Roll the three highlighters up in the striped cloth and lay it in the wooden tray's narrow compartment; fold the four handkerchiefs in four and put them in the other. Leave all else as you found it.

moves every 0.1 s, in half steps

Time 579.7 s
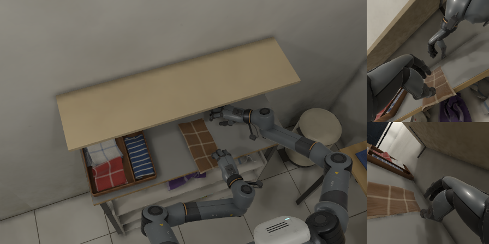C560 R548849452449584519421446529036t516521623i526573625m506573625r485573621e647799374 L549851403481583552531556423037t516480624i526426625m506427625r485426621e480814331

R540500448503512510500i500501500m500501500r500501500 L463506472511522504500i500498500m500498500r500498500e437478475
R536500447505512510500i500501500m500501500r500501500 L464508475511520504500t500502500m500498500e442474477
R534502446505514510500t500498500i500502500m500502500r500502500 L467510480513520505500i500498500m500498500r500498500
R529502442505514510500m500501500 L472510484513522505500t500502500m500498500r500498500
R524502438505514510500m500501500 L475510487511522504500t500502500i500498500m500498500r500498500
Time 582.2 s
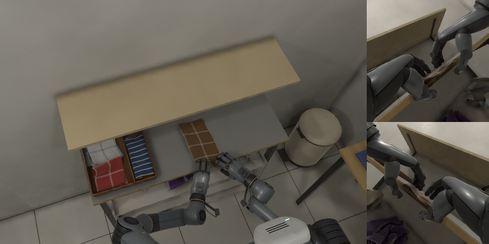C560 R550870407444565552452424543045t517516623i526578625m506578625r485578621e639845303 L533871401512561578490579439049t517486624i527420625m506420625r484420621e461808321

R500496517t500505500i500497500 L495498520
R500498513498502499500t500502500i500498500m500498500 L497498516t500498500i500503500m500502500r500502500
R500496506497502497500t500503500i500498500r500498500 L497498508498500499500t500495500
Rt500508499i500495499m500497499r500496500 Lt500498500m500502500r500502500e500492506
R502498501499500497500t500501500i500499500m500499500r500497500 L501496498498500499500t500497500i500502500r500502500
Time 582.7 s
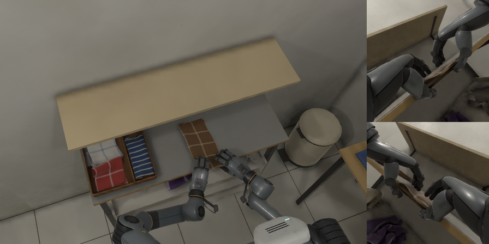C560 R550870410445566551452425545037t517521623i526574625m506575625r485575621e640845306 L533871404512562577491578439044t517483624i526423625m506422625r485422621e461806322

R502498501t500506499i500496499m500497499r500497500 L501496498497500501500t500492499i500506499m500503499r500504500
R501496498498498499500t500499500i500499500m500499500 L499498497496500501500t500499500i500501500m500501500
R501496498496500499500t500502500r500495500 L499496497496500501500t500495500i500503500m500502500r501506500
R503496499497500497500t500507499i500496500m500498500 L501494498496500501500t500490498i500505499m500503499
Rt500501501i500497501m500496501r500497500 L501496498496500501500t501488498m500503499
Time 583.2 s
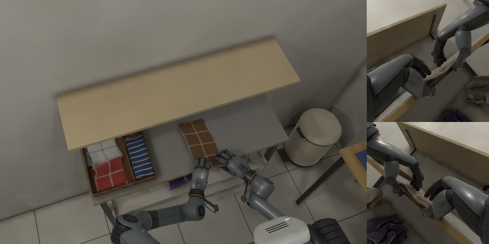C560 R551869410446568550450427547030t517525623i526571624m506573624r485570621e642844307 L533870403512565575490576436036t517479623i526428624m506425624r485429621e460805322

R500496500499500497500i500500501m500500501r500498500 L500496500496500501500i500505499m500504499r500504500
R500496500t500504500i500497500m500498500r500497500 L499496502t500498500i500501501m500502501
R501498498498500499500t500499500i500498500m500499500r500499500 L497494501497498501500t499499500i500500501m500502501r500503500
R501498498498500499500t500505499i500495499m500497499r500495500 L498494499497498501500t499498500i500501500m500502500r500503500
R503496499499500497500t500499500i500499500m500498500r500499500 L499494497497500501500t499497500i500502500
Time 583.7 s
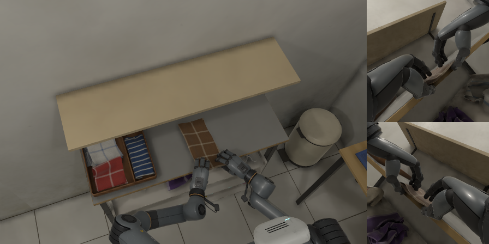C560 R551868410447570549449428547024t517527623i525567625m506570625r486566621e644844308 L533869403511568573490574433027t518474623i525431624m506429624r486433621e459804322

R503496499499500497500t500501500i500499500m500499500r500497500 L499494497497500501500t500496500i500502500m500502500r500502500
R501496498t500506499i500496499m500498500r500498500 L501494498496500501500i500502500m500502500r500502500
R501496498498500499500t500502500i500497500m500496500r500499500 L501496498t500496499m500502500r500502500
Rm500495500 L501496498t500496499i500502500m500502500r500502500
R502498501499500497500t500499500m500499500r500497500 L501498498497500501500i500502500m500502500r500502500
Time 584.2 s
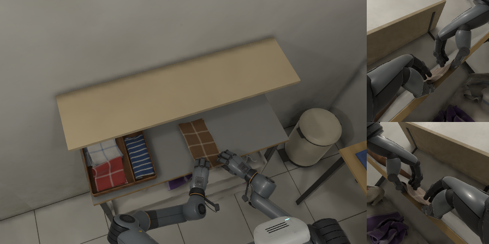C560 R551867409448571548448430548017t517531623i525563624m506565624r486563621e645843309 L533868402511570571490572431021t518470623i525434624m506432624r486436621e458802321

R503498499t500507498i500496499m500499499r500496500 L499498497496500501500m500502500
R503496499t500503501i500497500m500496500r500497500 L499498497t499498500i500502500r500502500
R501498498498500499500t500501500i500498500m500499500r500497500 L499498496498500499500t500497500i500502500m500502500
R501498498t500496502r500499500 L501498496497500501500t500496499i500503499m500502500
R503498499499500497500t500501500i500498500m500496500 L501498498497500501500t499500501i500503500m500503500r500502500
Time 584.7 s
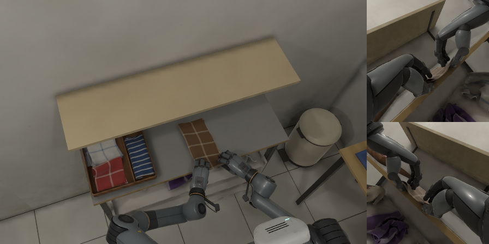C560 R552867409449572547447431549012t517533623i525560624m506563624r486559621e647842309 L532867402510572569489570429014t518466622i525437624m506435624r486439621e457801321

R503498499t500504499m500498500r500497500 L501498498497500501500t499500502m500504501r500504500
R501498498t500502500i500499500m500499500r500499500 L499498497
R501500498498500499500t500504500i500496500m500496500r500496500 L499498496496500499500t500497501i500503501m500504501r500505500
R503500497t500502501i500496500r500495500 Lt500494500m500505500r500505500
R503498499498500499500t500504500i500495500m500495500 L501498498497500501500t500493499i500504500m500506499r500505500
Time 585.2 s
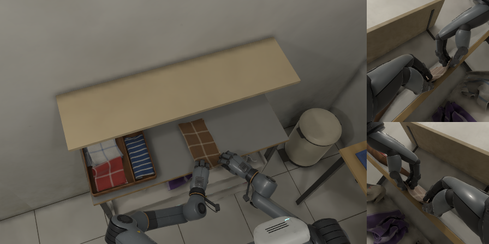C560 R552867409450573546446432550004t517537623i524556625m506558625r487555621e648841310 L532867401510573567490568427007t517465624i525441625m506440625r487444621e456800320

Rt500504500i500495500m500495500r500495500 Lt500494500i499506500m500506500r500505500
R501500498t500505500i500495500m500495500r500495500 Lt500495500i499506500m500505500r500505500
Rt500505500i499494500m500495500r500495500 L499500497498500499500t500495500i499506500m500505500r500505500
Rt500507500i499494499m500494500 Lt500492499i499508498m500507499
Rt500503499m500494499 Lt500496499m500508499
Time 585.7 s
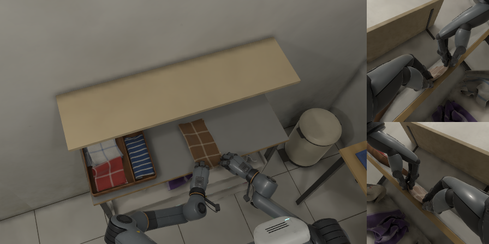C560 R553866408450574546446433550000t517537625i524553626m506553626r487548621e649841310 L532867400510574566489567426000t516462625i524446626m506445626r487452621e456800320

R500500500t501511497i499493498m500497499 Lt501490497m500505498
Rt502519494i499488496m500494497 Lt502481494i499511497m500507496
Rt503527490i499485494m500493496 Lt503473491i499514495m500508495
Rt503527490i499485494 Lt503472490i499515494m500510495
Li499516494m500510495
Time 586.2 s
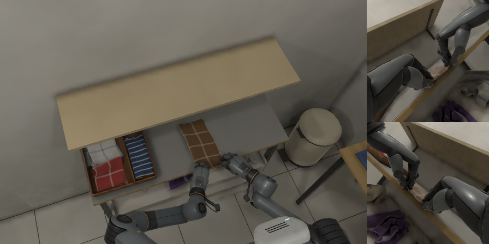C560 R553866408450574546446433550000t516539625i524551625m506552626r487548621e649841310 L532867400510574566489567426000t516461625i524447626m506445627r487452621e456800320

hold
hold
R499492502 L499492502
R499484502501500498500 L499484502
R499474502 L499474502e493480502
R499466502 L499466504e492474504
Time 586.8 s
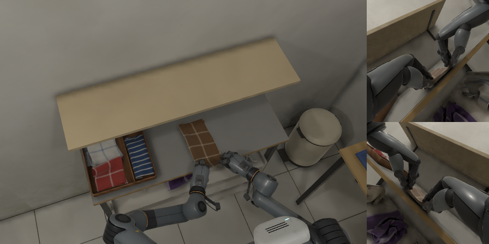C560 R552862409451574546446433550000t516539625i524551625m506552626r487548621e650840311 L532862401510574566489567426000t516461625i524447626m506445627r487452621e455798320

R499462504 L499462504
R499462504 L499462504
R497462503498498499500 L499462502
R497464501 L499462504
R499470502 L499470502
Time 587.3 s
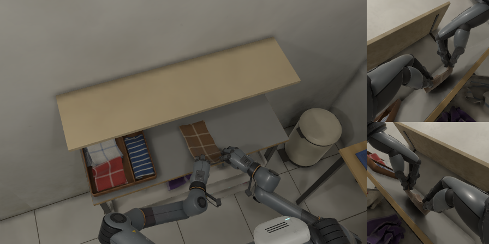C560 R552852409451575545445433550000t516539625i524551625m506552626r487548621e655837318 L532852402510574566489567426000t516461625i524447626m506445627r487452621e452792320

R499480502 L499480502e496484501
R499490502e506494508 Le499488504
R500496500e504498506 L500496500
Re502500501
hold
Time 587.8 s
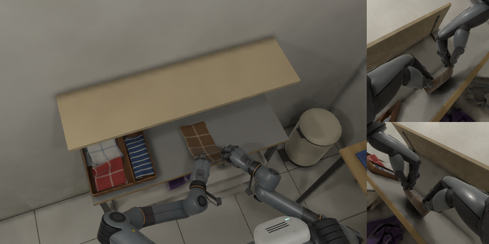C560 R552850409451575545445433550000t516539625i524551625m506552626r487548621e657836319 L532850402510574566489567426000t516461625i524447626m506445627r487452621e452790320

hold
R499488502 L497488501
R497474503 L497474503
R493458502 L493458502
R490448499503498499500 L488448498e485466488
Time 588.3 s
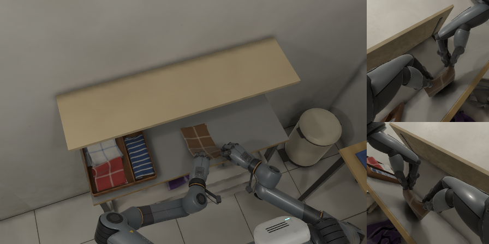C560 R550843410451574545445433550000t516539625i524551625m506552626r487548621e658834322 L531844402510574566489567426000t516461625i524447626m506445627r487452621e450787319

R486442497 L484442497e486462486
R484444497500498500500 L482444496e485464482
R481444493 L480444495500498500500e484462479
R479444493500498500500 L479446493e485462478
R477446492500496500500 L476446489e481464470
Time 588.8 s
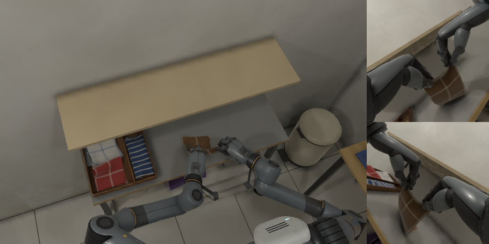C560 R545828408450574544444433549000t516539625i524551625m506552626r487548621e659830332 L525828401509574566490567426000t516461625i524447626m506445627r487452621e445776313

R476446489 L474446489
R473450486500498500500e492490542 L473450486500498500500
R469452485e485492541 L470452483
R468454482500498500500 L466454482501498498500
R467456480 L464456481
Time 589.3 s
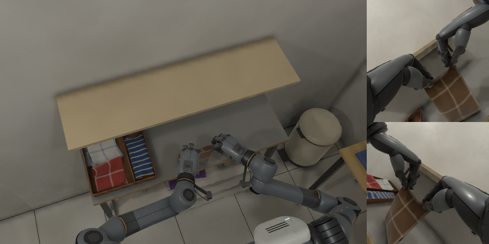C560 R537815404449574543443433548000t516539625i524551625m506552626r487548621e656827344 L517815396509574566491567426000t516461625i524447626m506445627r487452621e440767301

R465456479500498500500 L463458478500498500500
R463458478 L464458476
R464460476500498500500 L464460476500498500500e497466442
R466462477 L465462479
R473468482500498500500 L470468483500498500500
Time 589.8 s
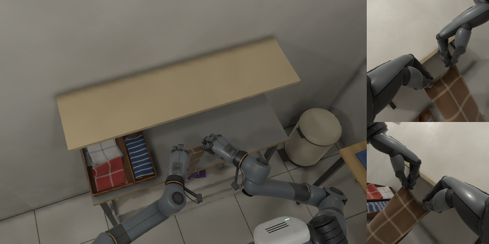C560 R528804398448574542442433547000t516539625i524551625m506552626r487548621e646827354 L508804391507574567491567426000t516461625i524447626m506445627r487452621e438759285

R479478486 L479478486
R489488494 L490488492
R496496499
hold
L499500502
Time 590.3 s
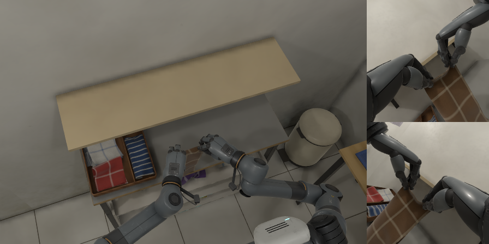C560 R525802397448574542442433547000t516539625i524551625m506552626r487548621e642827357 L506802389507574567492567426000t516461625i524447626m506445627r487452621e438757280

hold
hold
hold
hold
hold
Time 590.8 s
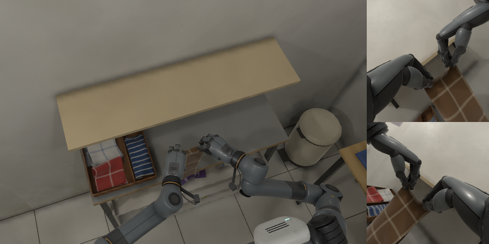C560 R525802397448574542442433547000t516539625i524551625m506552626r487548621e642827356 L506802389507574567492567426000t516461625i524447626m506445627r487452621e438757280

hold
hold
hold
hold
hold
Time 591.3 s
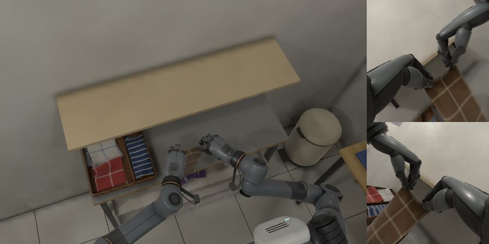C560 R525802397448574542442433547000t516539625i524551625m506552626r487548621e642827356 L506802389507574567492567426000t516461625i524447626m506445627r487452621e438757280

hold
hold
hold
hold
hold
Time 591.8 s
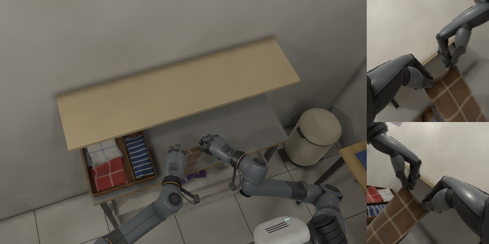C560 R525802397448574542442433547000t516539625i524551625m506552626r487548621e642827356 L506802389507574567492567426000t516461625i524447626m506445627r487452621e438757280

hold
hold
Le497518497
Le494530494
Le496532494
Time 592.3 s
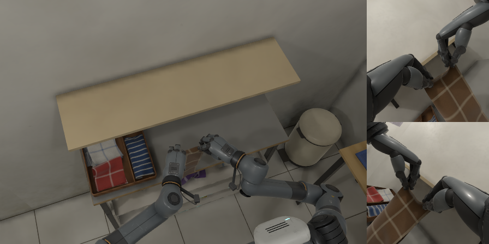C560 R525802397448574542442433547000t516539625i524551625m506552626r487548621e643827356 L505802389507574566492567426000t516461625i524447626m506445627r487452621e438760279

Le494530492
L503500499e496532494
Le496532494
Le499536496
Le498540493
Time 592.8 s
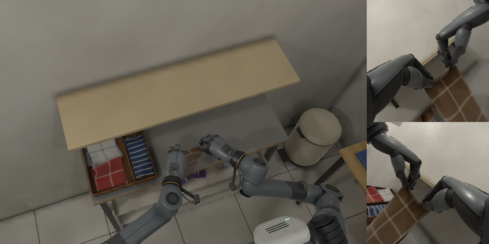C560 R525802397448574542442433547000t516539625i524551625m506552626r487548621e642827356 L506802389507574566492567426000t516461625i524447626m506445627r487452621e437769277

L500500500501500498500e500538494
L502500501e499542496
Le501548496
Le503552492
R499498497 L497500497e504544489
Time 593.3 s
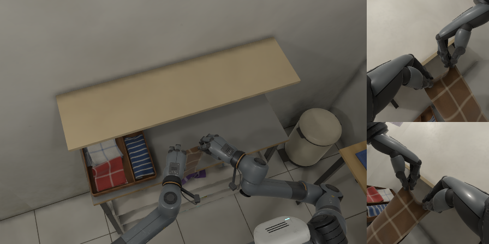C560 R525802397448574542442433547000t516539625i524551625m506552626r487548621e643827356 L505802389507574567492567426000t516461625i524447626m506445627r487452621e437781276

R487498493500498500500 L487500493e503520480
R474496489 L474496491e501486468
R459494483500498500500 L457496485500498500500e500460451
R449492477500496500500 L444496478500496500500e502446441
R444490474502494501500 L441494475503496499500e509432438
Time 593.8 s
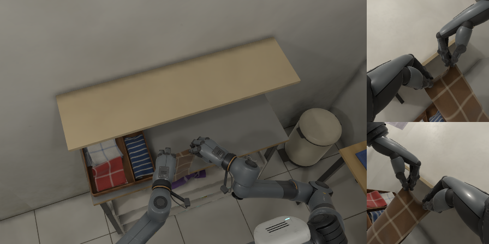C560 R516800393447574541441433545000t516539625i524551625m506552626r487548621e634828360 L495801385506574567494567426000t516461625i524447626m506445627r487452621e437777265

R447494475 L445494476503496499500e515426446
R456494480500496500500 L454496481500496500500e518434462
R467496484 L465498485e515458469
R472496488500498500500 L471498487e512488472
R467496484500498500500 L467498484
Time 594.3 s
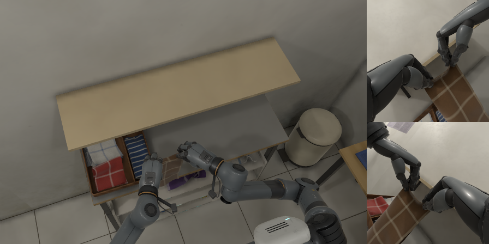C560 R505799388446574540440433543000t516539625i524551625m506552626r487548621e622828363 L485801381505574567495567426000t516461625i524447626m506445627r487452621e441764254

R455496478500496500500 L454498479500498500500
R445496474500496500500 L443500475501496498500
R444498474500496500500e450494510 L442500473501496498500
R447498475500496500500 L444498474500496500500
R447498475500496500500 L445498474
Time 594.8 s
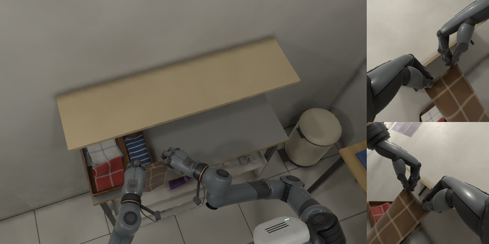C560 R490799381445574538438433541000t515539625i524551625m506552626r487548621e609827365 L470800374503574567497567426000t516461625i524447626m506445627r487452621e446775240

R447498475499496502500 L445500474500496500500
R446500472499496502500 L445502474
R446500472500496500500e457482506 L445500474500496500500
R446502472500494500500e463462525 L445500474500496500500
R447502475e466450535 L448502473500496500500
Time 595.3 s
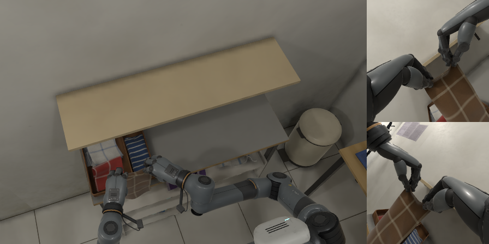C560 R475799374443574535437433539000t515539625i524551625m506552626r487548621e596823367 L455801367501574567500567426000t516461625i524447626m506445627r487452621e451779230

R447502475500496500500e465444534 L446502472500496500500
R446502472500496500500e460450522 L446502472500496500500
R446502472500496500500e456470504 L446502472500496500500
R451506472e457488489 L448506473
R453512471500498500500 L452512472502498501500
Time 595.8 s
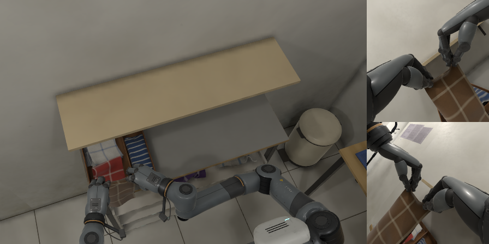C560 R460800366442574534436433537000t515539625i524551625m506552626r487548621e585813370 L440802359499574567502567426000t516461625i524447626m506445627r487452621e456783224

R462524476 L462526476
R474542482 L474544482
R486556491 L484556490
R492560497 L494558500498500499500
R495560507e511516493 L495558507
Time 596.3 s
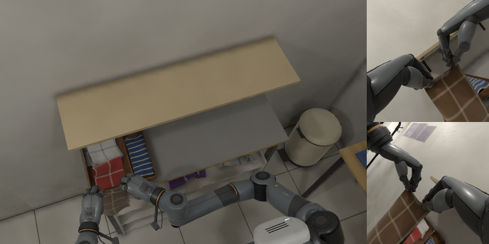C560 R454813363442574534436433537000t515539625i524551625m506552626r487548621e581817365 L434815356498574567502567426000t516461625i524447626m506445627r487452621e460793223

R495558513 L495558513
R492554523 L494556523
R489548532 L490548533
R488542540 L487542538
R486536546 L485536543
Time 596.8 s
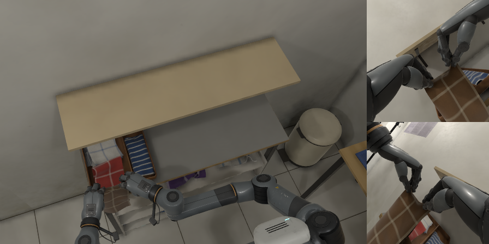C560 R451827371442574534436433537000t515539625i524551625m506552626r487548621e583820363 L431829364498574567502567426000t516461625i524447626m506445627r487452621e458804231

R484532550e495494502 L486530546
R482528551e492490504 L485524548
R482522551 L483520549
R482520551 L482518551
R482518555 L484516552
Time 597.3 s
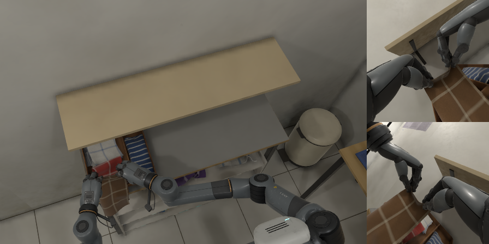C560 R446834386442574534435433537000t515539625i524550625m506552626r487548621e580818363 L427835378498574567502567426000t516461625i524447626m506445627r487452621e453810244

R482516555 L484512552
R483512549e480482501 L483508547
R487506538e484474509 L487504538
R493502525e490478509 L492500523
R498500512 L499498510
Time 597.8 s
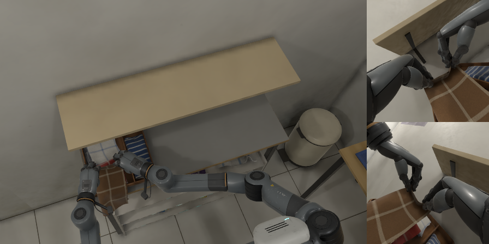C560 R443836397442574534436433537000t515539625i524550625m506552626r487548621e575813364 L423837388499574567503567426000t516461625i524447626m506445627r487452621e449812255

hold
hold
hold
hold
hold
R500498506 L499498504
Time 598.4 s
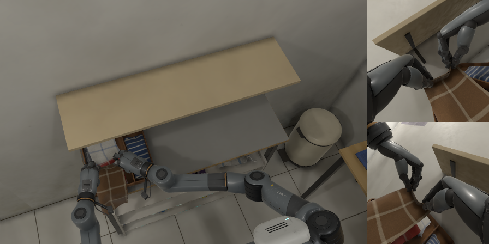C560 R443836396442574534436433537000t515539625i524550625m506552626r487548621e575813364 L423837388498574567503567426000t516461625i524447626m506445627r487452621e449812256

R498498512 L496498511
R494496517501498503500 L495498520502502501500
R494496523e490486503 L496496524
R492496527e489480507 L493496525502500501500e501512528
R494494528501500503500e488484504 L493496525504500501500e501514528
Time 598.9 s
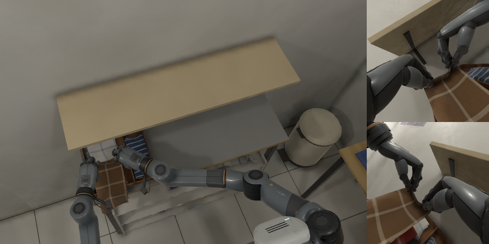C560 R441835402441573534436432536000t515539625i524550625m506552626r487548621e573810364 L422836393499573568502568427000t516461625i524447626m506445627r487452621e449814261

R493494525e487486500 L493496525e499508527
R493494525501500503500e486486497 L493494525502500501500
R494494523e484486497 L493494525504500501500
R494494523501500503500e485488495 L493494525
R494490523503500503500e484484497 L493494525504500501500
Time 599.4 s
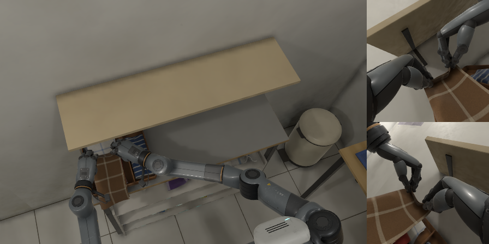C560 R439833409439571534438430535000t515539625i524550625m506552626r487548621e569806363 L419835400498571570501570429000t516461625i524447626m506445627r487452621e448815268

R495494521501500503500e484482497 L494492523504500499500
R496496518501500503500e487482500 L495494520
R498494512501500503500e490482503 L495494513502500501500
R499496508 L498496506
hold
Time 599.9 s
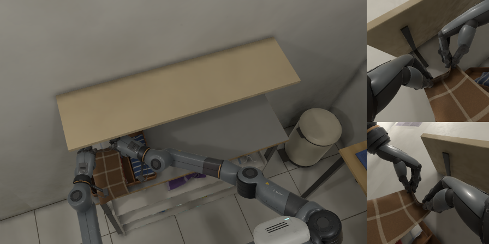C560 R438832413437569535440428534000t515539625i524550625m506552626r487548621e566802363 L418834405498570572501572430000t516461625i524447626m506445627r487452621e449816273

hold
hold
hold
R502496501 L500496500
R502492501 L501494503
R502490501e504494508 L501490503503500499500
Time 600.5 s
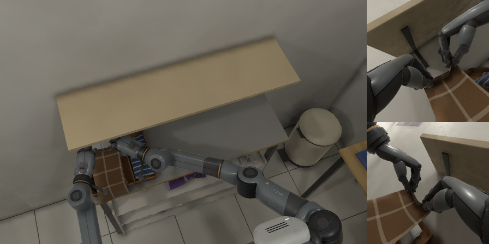C560 R438831413437569535439428534000t515539625i524550625m506552626r487548621e566802363 L418833405498570572501572430000t516461625i524447626m506445627r487452621e449816273

R501488503e505492510 L501486503
R501486503501502503500e503492510 L501486503
R501484503 L499484502
R501484503 L502486501503500499500
R501486503e504490508 L502486501
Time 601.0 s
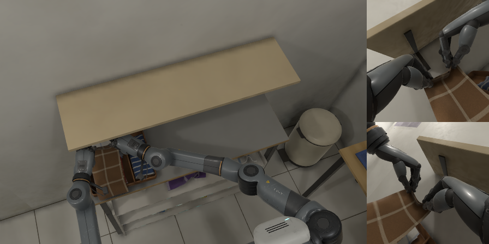C560 R438828414437569536440427534000t515539625i524550625m506552626r487548621e567800365 L418829406499568573501573432000t516461625i524447626m506445627r487452621e448815273

R500490500e503486510 L501490503
R500492500e502488507 L499490502
hold
hold
hold
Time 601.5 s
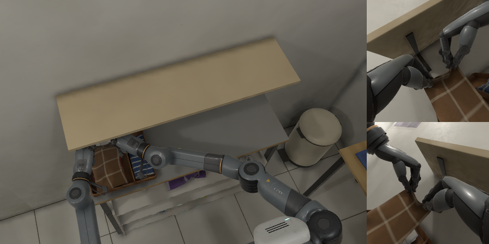C560 R438826414437569536440427534000t515539625i524550625m506552626r487548621e567798367 L418828406499568573502573432000t516461625i524447626m506445627r487452621e447814274

hold
hold
hold
hold
R500506500 L502506501500498500500
R500514500e494498498 L500512500
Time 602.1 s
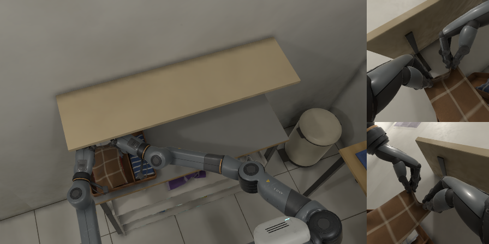C560 R438827414437569536441427534000t515539625i524550625m506552626r487548621e567798367 L418829406499568573502573432000t516461625i524447626m506445627r487452621e448815274

R501522498e492494497 L500520500
R499526497e489492494 L498526499497500501500
R499530497499500497500e486494491 L500530500
R499530497 L498530499496500501500
R499528497499500497500 L498528499
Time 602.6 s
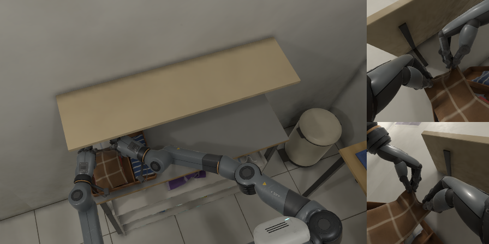C560 R438835413438569536440428535000t515539625i524550625m506552626r487548621e564797365 L418836406498570571502571430000t516461625i524447626m506445627r487452621e449817275

R499530496497500497500 L499528497496500501500
R498530493498500495500 L499530496496500501500
R498528493498500495500 L500528494496500501500
R500528489498500495500 L501528490494500500500
R502524488496500494500 L500526487492500499500
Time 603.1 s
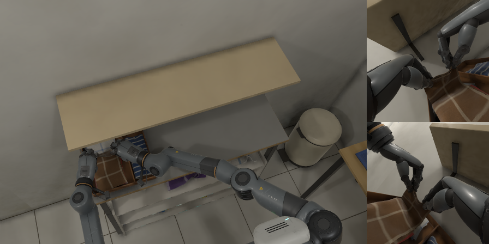C560 R438843411441573534437432536000t515539625i524550625m506552626r487548621e561798360 L418844404498573568502568427000t516461625i524447626m506445627r487452621e450819275

R503520480496500494500 L502520484492500499500
R506516477498500495500e517512512 L505514479494500500500
R508510473498500495500e519500519 L509512476494500500500
R509508474498500493500e518494521 L508508473494500500500
R508510471496500494500e515494518 L508508473494500500500
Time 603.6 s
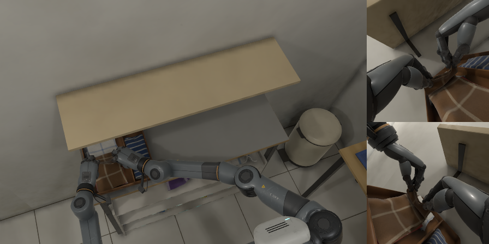C560 R439847404445577532433437538000t515539625i524550625m506552626r487548621e565800363 L419848398498578563502563423000t516461625i524447626m506445627r487452621e449816269

R509512474496500494500 L508510473494500500500
R508512473496500492500 L509512474492500499500
R509512476496500492500 L507512475491500501500
R507512475496500492500 L507514475491500501500
R508514477496500492500 L508514477492500499500
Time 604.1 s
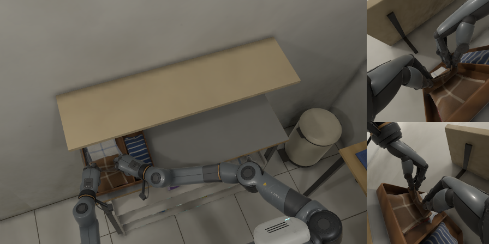C560 R442851397450582528429443541000t515539625i524550625m506552626r487548621e567798367 L422852390498582557502557418000t516461625i524447626m506445627r487452621e447812262

R507512481498500495500 L507512481494500500500
R505508487498500495500 L505508487496500501500
R503504492 L501504492
L501500498498500499500
hold
